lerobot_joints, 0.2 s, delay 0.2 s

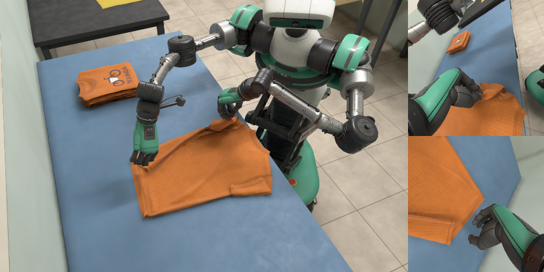R joints 110 23 -76 49 73 -83 -36, 728 -217 920, 4 -51 -86, 59 71 -39, 25, tips 15 26 124, 21 67 125, 4 67 125, -13 67 121, -28 70 109. L joints 93 26 -64 112 91 -76 -9, 413 -77 912, 0 0 -100, 3 100 0, 0, tips 14 -40 124, 22 -50 126, 5 -49 126, -13 -47 122, -27 -49 109. Torso joints 131. Base. Camera 1213 332 1753, -57 -37 -73, -54 84 0
{"right_j1.pos": 110.0, "right_j2.pos": 23.0, "right_j3.pos": -75.9, "right_j4.pos": 49.0, "right_j5.pos": 73.4, "right_j6.pos": -82.7, "right_j7.pos": -36.1, "right_grip.pos": 26, "right_thumb_x.pos": 15.2, "right_thumb_y.pos": 26.5, "right_thumb_z.pos": 124.4, "right_index_x.pos": 20.8, "right_index_y.pos": 66.7, "right_index_z.pos": 125.2, "right_middle_x.pos": 3.8, "right_middle_y.pos": 66.9, "right_middle_z.pos": 125.1, "right_ring_x.pos": -12.6, "right_ring_y.pos": 67.4, "right_ring_z.pos": 121.4, "right_little_x.pos": -27.6, "right_little_y.pos": 69.6, "right_little_z.pos": 108.9, "left_j1.pos": 93.1, "left_j2.pos": 25.7, "left_j3.pos": -64.3, "left_j4.pos": 111.7, "left_j5.pos": 91.1, "left_j6.pos": -76.0, "left_j7.pos": -8.9, "left_grip.pos": 0, "left_thumb_x.pos": 14.3, "left_thumb_y.pos": -39.8, "left_thumb_z.pos": 124.4, "left_index_x.pos": 22.3, "left_index_y.pos": -50.3, "left_index_z.pos": 125.7, "left_middle_x.pos": 5.0, "left_middle_y.pos": -48.5, "left_middle_z.pos": 126.1, "left_ring_x.pos": -12.5, "left_ring_y.pos": -46.9, "left_ring_z.pos": 121.6, "left_little_x.pos": -27.1, "left_little_y.pos": -49.0, "left_little_z.pos": 109.0, "t1.pos": 130.9, "forward.pos": 0.0, "left.pos": 0.0, "turn_left.pos": 0.0}

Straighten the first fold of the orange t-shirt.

{"right_j1.pos": 110.0, "right_j2.pos": 23.0, "right_j3.pos": -75.9, "right_j4.pos": 48.9, "right_j5.pos": 73.4, "right_j6.pos": -82.7, "right_j7.pos": -36.1, "right_grip.pos": 27, "right_thumb_x.pos": 15.4, "right_thumb_y.pos": 25.9, "right_thumb_z.pos": 124.4, "right_index_x.pos": 20.8, "right_index_y.pos": 66.6, "right_index_z.pos": 125.3, "right_middle_x.pos": 3.8, "right_middle_y.pos": 67.0, "right_middle_z.pos": 125.1, "right_ring_x.pos": -12.7, "right_ring_y.pos": 67.5, "right_ring_z.pos": 121.3, "right_little_x.pos": -27.8, "right_little_y.pos": 69.2, "right_little_z.pos": 109.1, "left_j1.pos": 82.2, "left_j2.pos": 33.7, "left_j3.pos": -57.9, "left_j4.pos": 108.7, "left_j5.pos": 100.3, "left_j6.pos": -70.3, "left_j7.pos": -22.1, "left_grip.pos": 0, "left_thumb_x.pos": 21.2, "left_thumb_y.pos": -81.6, "left_thumb_z.pos": 99.3, "left_index_x.pos": 17.6, "left_index_y.pos": -24.8, "left_index_z.pos": 111.5, "left_middle_x.pos": 4.9, "left_middle_y.pos": -34.5, "left_middle_z.pos": 118.1, "left_ring_x.pos": -12.5, "left_ring_y.pos": -46.8, "left_ring_z.pos": 121.6, "left_little_x.pos": -27.1, "left_little_y.pos": -48.9, "left_little_z.pos": 109.0, "t1.pos": 130.9, "forward.pos": 0.0, "left.pos": 0.0, "turn_left.pos": 0.0}
